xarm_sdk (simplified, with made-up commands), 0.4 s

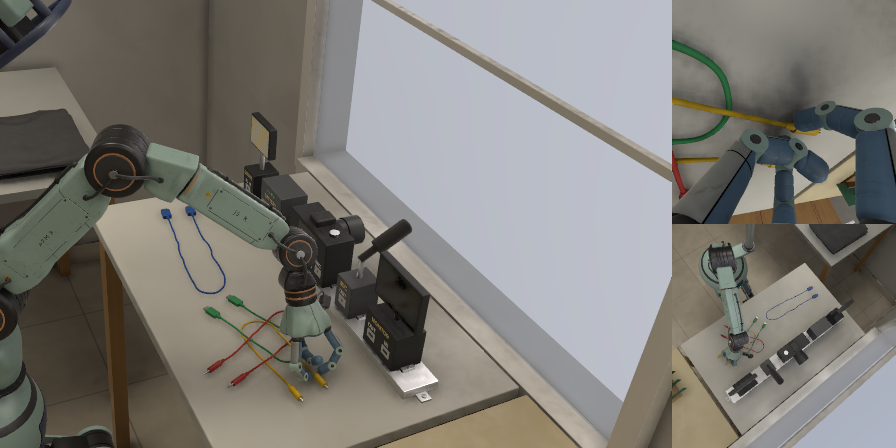R 523 -250 3, 9 -37 -93, 21 -90 38, 27, tips 0 28 102, 15 9 133, -16 9 133. Base. Camera 25 -1316 1071, 37 77 -53, 92 -38 10
arm.set_servo_cartesian([522.9, -250.2, 3.4, 157.9, -0.2, 13.3])
arm.set_gripper_position(161)
arm.move_thumb(0.0, 28.3, 102.4)
arm.move_index(15.5, 9.0, 132.5)
arm.move_middle(-15.6, 9.2, 132.6)
base.move(0.0, 0.0, 0.0)

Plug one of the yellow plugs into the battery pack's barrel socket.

arm.set_servo_cartesian([522.8, -250.1, 0.5, 157.9, -0.2, 13.3])
arm.set_gripper_position(122)
arm.move_thumb(0.0, 27.5, 100.8)
arm.move_index(8.5, 5.0, 134.5)
arm.move_middle(-8.6, 5.2, 134.6)
base.move(0.1, -0.1, 0.0)
